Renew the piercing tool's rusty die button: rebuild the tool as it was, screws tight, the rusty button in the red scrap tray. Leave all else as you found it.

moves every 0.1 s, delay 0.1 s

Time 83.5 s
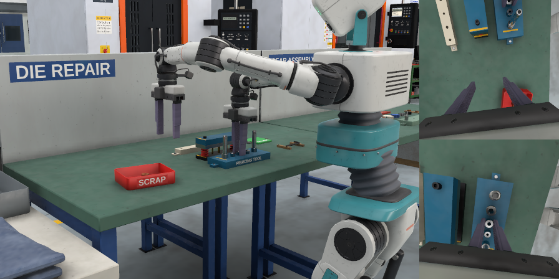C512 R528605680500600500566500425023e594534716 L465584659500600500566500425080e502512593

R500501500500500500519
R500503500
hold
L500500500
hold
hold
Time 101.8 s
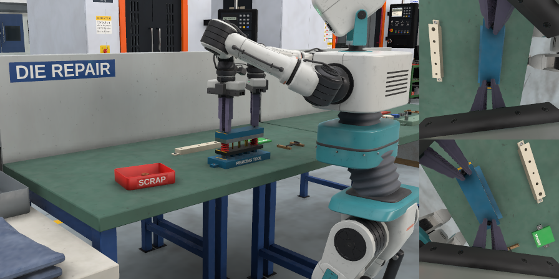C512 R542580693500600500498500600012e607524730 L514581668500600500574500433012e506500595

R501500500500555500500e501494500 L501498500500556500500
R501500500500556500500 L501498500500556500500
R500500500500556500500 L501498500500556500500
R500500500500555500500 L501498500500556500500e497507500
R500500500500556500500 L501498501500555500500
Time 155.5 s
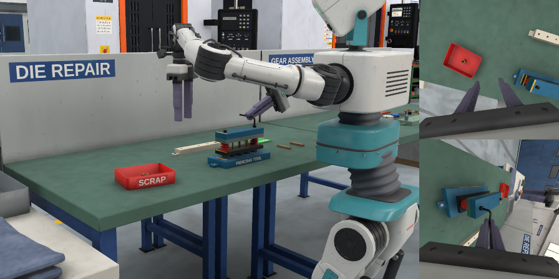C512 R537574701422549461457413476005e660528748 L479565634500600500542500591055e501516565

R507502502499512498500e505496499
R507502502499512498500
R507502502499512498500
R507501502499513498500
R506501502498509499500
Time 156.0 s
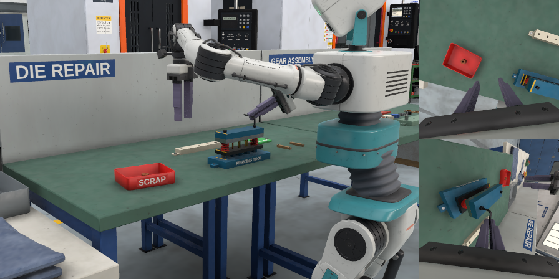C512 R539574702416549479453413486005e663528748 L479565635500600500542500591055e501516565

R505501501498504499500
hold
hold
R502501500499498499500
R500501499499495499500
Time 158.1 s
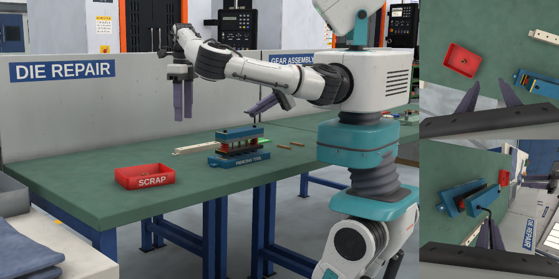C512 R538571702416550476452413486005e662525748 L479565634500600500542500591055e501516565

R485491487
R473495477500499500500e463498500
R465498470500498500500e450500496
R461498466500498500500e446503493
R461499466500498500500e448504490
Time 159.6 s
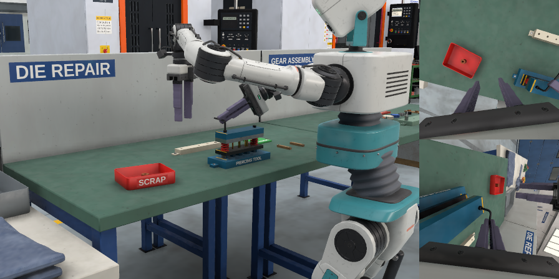C512 R510573677418550472452414484005e624530741 L479565634500600500542500591055e501517565

hold
hold
hold
R500502501
R499502501
R499502501501501500500
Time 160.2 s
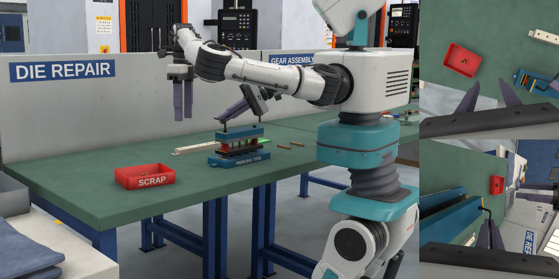C512 R510573677418550472453413484005e624530741 L479565634500600500542500591055e501517565

R499502500501503500500
R501503499500504500500
R502502499500503500500
R504502499500503500500
R504502500500503499500
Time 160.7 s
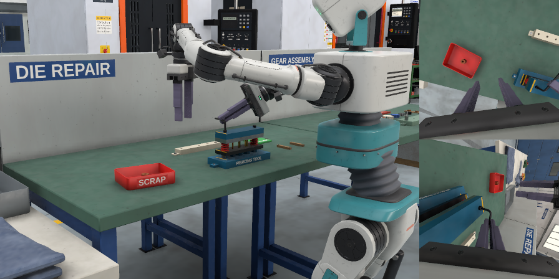C512 R510573677416549476453413487005e624533741 L479565635500600500542500591055e501517565

R504502502500502499500
R502502503501502499500
R499502503501503499500
R498502502501503499500
R498502501501503499500
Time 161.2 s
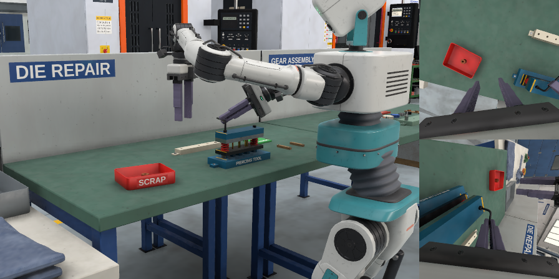C512 R511573677415549480452413489005e623535741 L479565634500600500542500591055e501517565

R499501500500503500500
R501501499500504500500e497510498
R503500499500504500500e498513498
R503501500500503500500e500511499
R503501500500502500500
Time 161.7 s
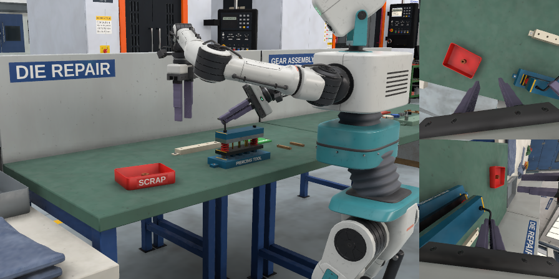C512 R511574677414550486451413492005e622539740 L479565635500600500542500591055e501517565

R503502501500502500500
R502501502500502499500e501507500
R501501503500503499500e499510498
R499501502500503499500e497510497
R499501501499504500500e495507496
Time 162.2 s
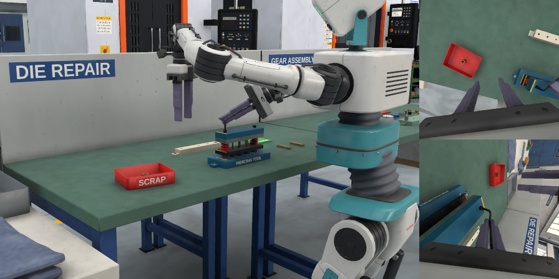C512 R511574678414550490451413494005e621543739 L479565634500600500542500591055e501516565

R499501499499504500500
R501501498500504500500
R503501498500504500500
R505501499499504500500
R505501500499503499500
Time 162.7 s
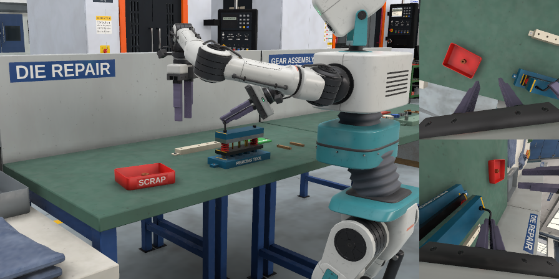C512 R512574678413549496451413496005e619545738 L479565635500600500542500591055e501517565

R504501501499503499500
R503501502499503499500e499508497
R502501502499503499500e498510496
R501501501499503499500e497509496
R501502501499501499500e499505498
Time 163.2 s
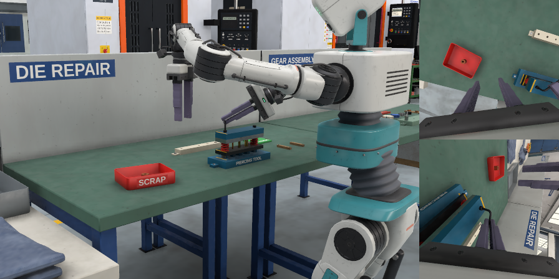C512 R512574678413549500451413499005e618548736 L479565634500600500542500591055e501516565

R500502500499498499500e503502501
R500502500499497500500
R500502500500497500500
hold
R500501500500499499500
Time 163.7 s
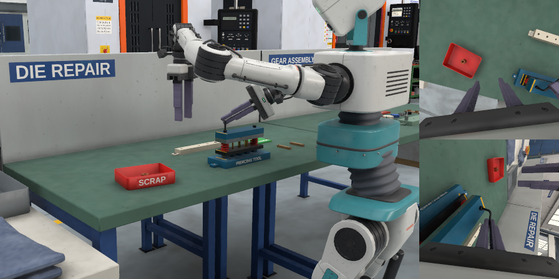C512 R512574678413549497451413499005e620550737 L479565635500600500542500591055e501516565

R501501500500499499500
hold
R501501500501500500500
R503501500501505499500
R505501500500511499500
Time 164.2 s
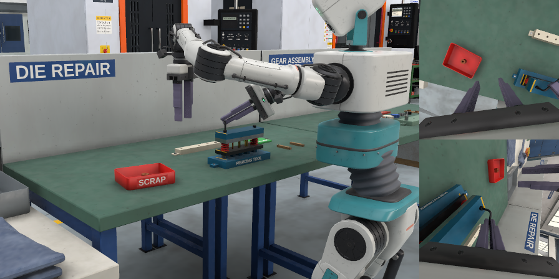C512 R512574678413549496451413498005e620550737 L479565634500600500542500591055e501516565

R506501500500513499500
R507501500499514499500e482503487
R507502500499514499500e481502486
R507502499499514500500e481504484
R507502499498514499500e480504481
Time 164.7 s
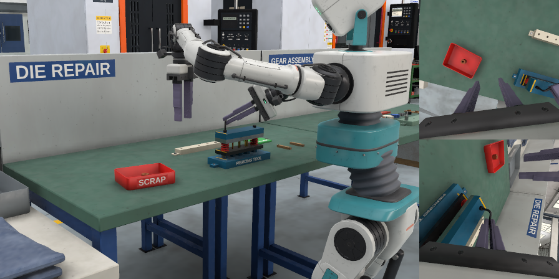C512 R514574678415549517451413508005e611552730 L479565634500600500542500591055e501516565

R507502499498513499500e482503482
R505501499499508499500
hold
hold
R501502499499498500500
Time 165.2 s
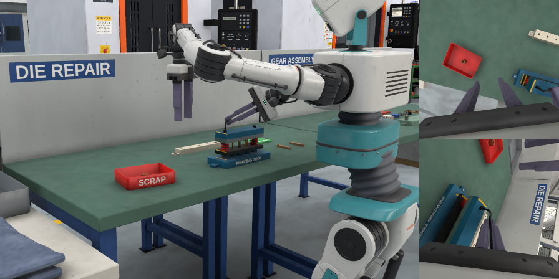C512 R516574678419549531454413517005e604553724 L479565635500600500542500591055e501516565

R499502500499496499500
R499502500499495499500
R498501500500495499500
R498498500500496500500
R498496500500497500500
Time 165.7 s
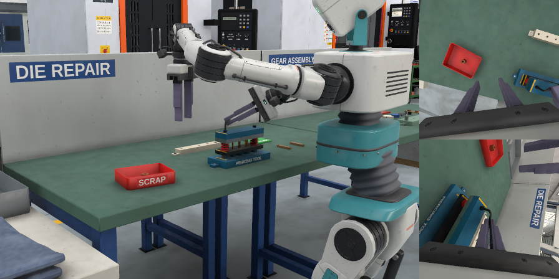C512 R515574678417550524452413515005e607553727 L479565635500600500542500591055e501516565

R498494500500497500500
R498492500
R499491500
R500490500499501503500
hold
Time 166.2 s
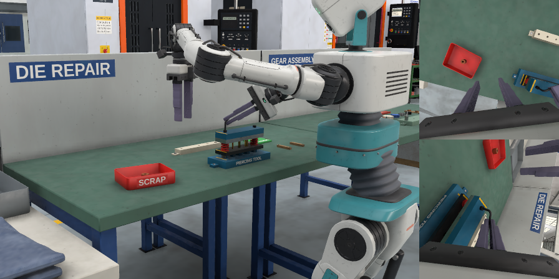C512 R515574678417552522449415512005e607552728 L479565634500600500542500591055e501516565

hold
hold
hold
R500494500
R502488502500499499500
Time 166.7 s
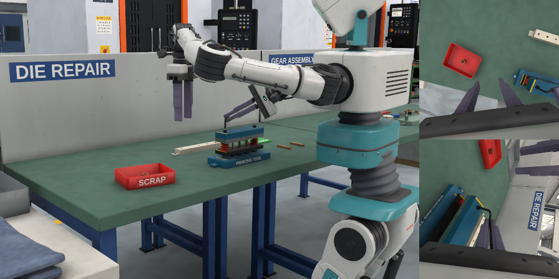C512 R515572678416550522452413513005e607552728 L479565635500600500542500591055e501516565

R508488509500493499500
R516492518500486500500e543492533
R524495525500480500500e565490541
R529499529500476500500e580489537
R530500529500475500500e584486528
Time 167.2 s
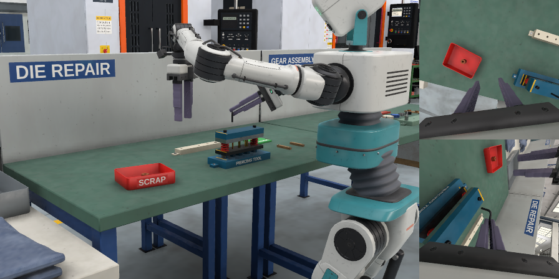C512 R522567685414551506450414503005e624547740 L479565635500600500542500591055e501517565

R530499528500476500500e575480516
R526498525500479500500
R522498522499482500500
R520499521500484500500
R522501521503483500500e522507497
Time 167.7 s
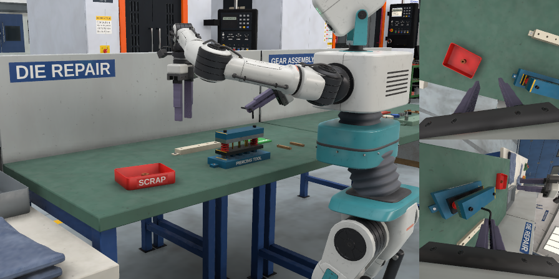C512 R537566700419551470452414483005e661538748 L479565634500600500542500591055e501516565

R525504521506480499500e515512497
R526506518508479499500
R524507516511480499500
R522509515513482498500
R521511513515483498500
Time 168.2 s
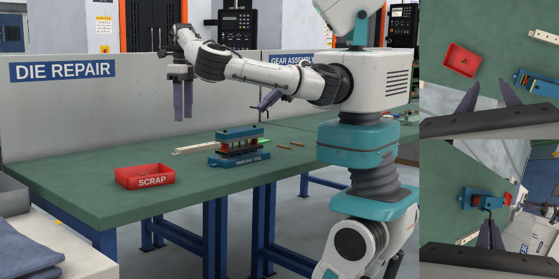C512 R550569711434557451462418457005e669541746 L479565635500600500542500591055e501516565

R520512513516484498500
R519512513517484497500
R518513512518485497500
R517514511519486498500
R517514511519486498500
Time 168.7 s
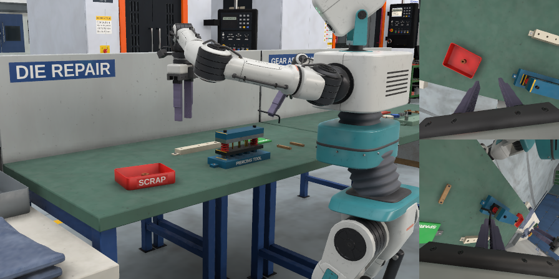C512 R561575719452575454477439425005e667539747 L479565635500600500542500591055e501516565

R516513511520486498500
R516513511520486498500
R516513511520486499500
R515513512520486499500
R515513512520486498500
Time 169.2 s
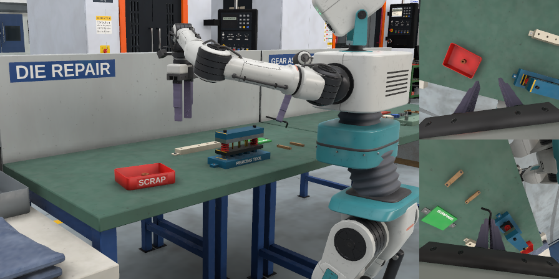C512 R570583725465590475499473404005e668537747 L479565634500600500542500591055e501516565

R515512512519486498500
R515512512519486499500
R515512511520486499500
R515511511520486498500
R514511512520486498500
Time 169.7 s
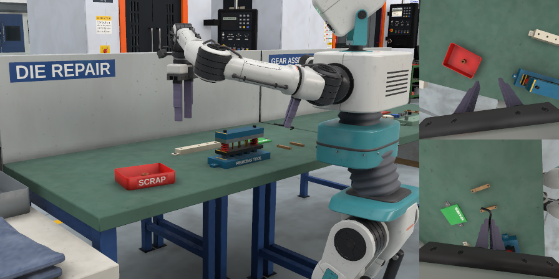C512 R579590731471596502526510404005e671536747 L479565635500600500542500591055e501516565

R514511512519486499500
R514510512519487499500
R512511511518488499500
R510514509515489498500
R508515507512491499500
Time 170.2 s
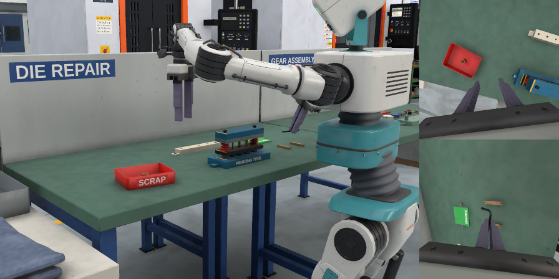C512 R587596738469590530550542424005e677537745 L479565634500600500542500591055e501516565

R505515504507495500500e507501498
R502514501
R500509500
R500504500
R500501500500500500500
